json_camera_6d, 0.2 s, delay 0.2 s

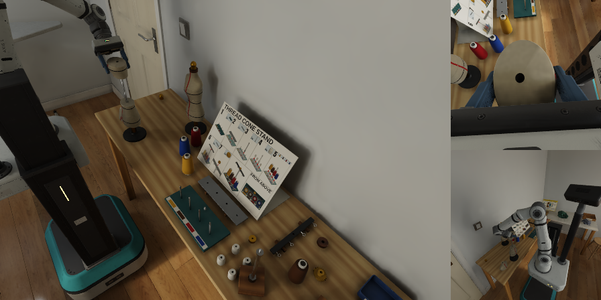R -446 -341 1117, 39 92 10, -80 39 -46, 75. Base. Camera 919, 5 -72 -69
{"arm": {"position": [-0.446, -0.341, 1.117], "rotation": [0.464, -0.102, -0.880, -0.796, 0.389, -0.464], "gripper": 0.075}, "base": [0.000, 0.000, 0.000]}

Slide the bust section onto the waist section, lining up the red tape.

{"arm": {"position": [-0.447, -0.332, 1.127], "rotation": [0.464, -0.102, -0.880, -0.796, 0.389, -0.464], "gripper": 0.073}, "base": [0.000, 0.000, 0.000]}
